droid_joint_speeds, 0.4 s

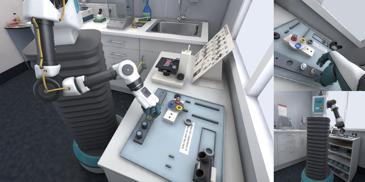R joints -17 22 117 -9 -78 57, 338 -384 892, 0 0 -100, 70 -71 0, 31, tips 14 24 124, 23 70 125, 7 70 125, -10 40 66, -21 39 59. Torso joints 449. Base. Camera 224 -801 1382, 11 76 -65, 99 -16 -3

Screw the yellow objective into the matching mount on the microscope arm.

[0.00, -0.04, -0.05, -0.03, 0.05, -0.01, 0.68, 0.000, 0.000, 0.000, 0.000, 0.000, 0.000, 0.000, 0.000, 0.000, 0.000, 0.000, 0.000, 0.000, 0.000, 0.000, 0.000, 0.000, 0.000, 0.000]
